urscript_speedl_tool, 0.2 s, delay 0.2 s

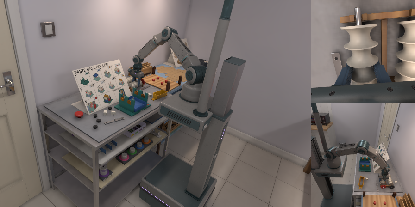R -79 761 1694, 0 100 0, -81 0 59, 41. Base. Camera 804, 6 48 88, 99 -12 0

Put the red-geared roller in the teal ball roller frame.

speedl(in_tool([0.000, 0.001, -0.111, 0.00, 0.00, 0.00]), a=5)
rq_move(251)
set_base([0.000, 0.000, 0.00])
